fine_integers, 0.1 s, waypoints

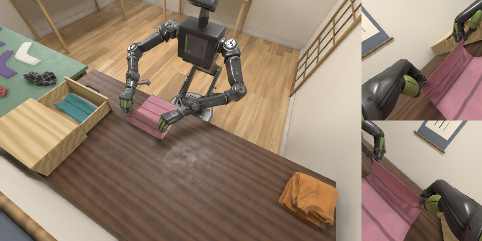R 690 -128 102, 55 24 -80, 74 31 60, 0, tips 12 50 123, 23 51 126, 2 54 127, -12 47 121, -28 49 110. L 692 89 106, 52 -30 -80, -69 41 -60, 0, tips 14 -41 121, 21 -47 125, 4 -45 125, -13 -46 122, -27 -48 109. Base. Camera 1072 392 886, -51 -24 -83, -49 87 5
68989,-12843,10186,14861,22427,7528,0,1241,5001,12264,2256,5133,12597,181,5386,12682,-1229,4716,12140,-2758,4919,10967,69223,8906,10602,-13460,23476,-7798,0,1354,-4056,12132,2140,-4721,12462,442,-4477,12452,-1256,-4643,12199,-2711,-4843,10902,0,0,0

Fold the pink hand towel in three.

66174,-12855,8580,14462,22051,8114,0,2148,8576,9920,1806,2644,11306,485,3836,11905,-1229,4712,12141,-2764,4938,10967,66055,8989,9045,-13159,23098,-8483,0,2008,-7053,10466,1769,-2512,11204,525,-3482,11836,-1256,-4724,12197,-2747,-4895,10898,30,-29,2
